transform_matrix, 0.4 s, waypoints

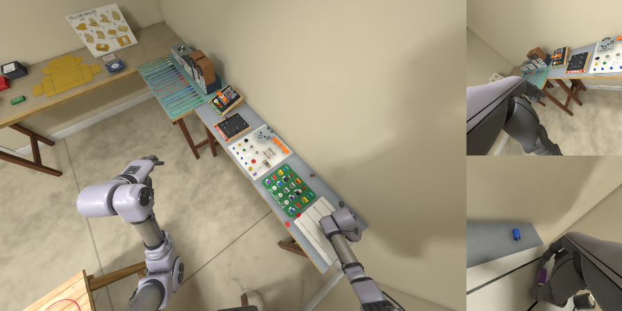R 169 -576 29, -7 0 -100, -48 -87 3, 22, tips 15 21 124, 23 72 126, 5 43 73, -11 40 65, -27 38 59. L 428 265 373, 7 6 -100, -99 15 -5, 96, tips 15 12 123, 26 -105 124, 5 -106 125, -16 -106 122, -40 -102 103. Base. Head -6 64. Camera 221 -6 930, 43 -4 -90, -10 -100 0
right matrix: 0.873 -0.483 -0.069 0.169 -0.484 -0.875 -0.001 -0.576 -0.060 0.034 -0.998 0.029; gripper: 0.022; thumb: 0.015 0.021 0.124; index: 0.023 0.072 0.126; middle: 0.005 0.043 0.073; ring: -0.011 0.040 0.065; little: -0.027 0.038 0.059
left matrix: -0.149 -0.987 0.065 0.428 -0.986 0.153 0.062 0.265 -0.071 -0.055 -0.996 0.373; gripper: 0.096; thumb: 0.015 0.012 0.123; index: 0.026 -0.105 0.124; middle: 0.005 -0.106 0.125; ring: -0.016 -0.106 0.122; little: -0.040 -0.102 0.103
base: 0.000 0.000 0.000
head: -0.099 1.122

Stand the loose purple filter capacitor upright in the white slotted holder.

right matrix: 0.913 -0.387 -0.127 0.169 -0.396 -0.917 -0.046 -0.575 -0.099 0.093 -0.991 0.047; middle: 0.005 0.043 0.074; ring: -0.012 0.040 0.065
